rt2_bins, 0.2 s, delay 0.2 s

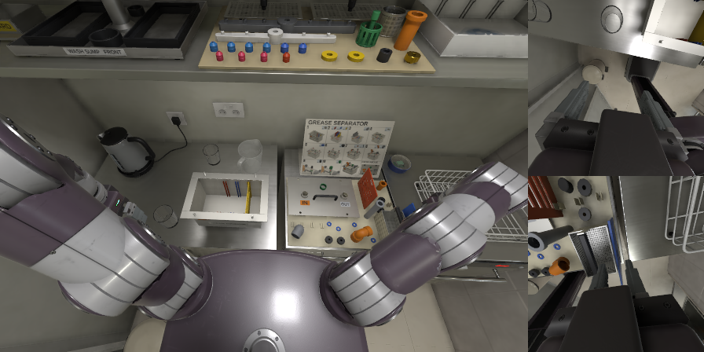R 340 -611 151, 0 1 -100, -1 -100 -1, 34. L 219 398 358, 1 0 -100, 0 -100 0, 94. Base. Camera 12 1 901, 55 2 -83, 3 -100 0

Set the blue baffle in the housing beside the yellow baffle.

0 128 127 108 127 128 127 164 128 128 128 128 128 128 0 128 128 128
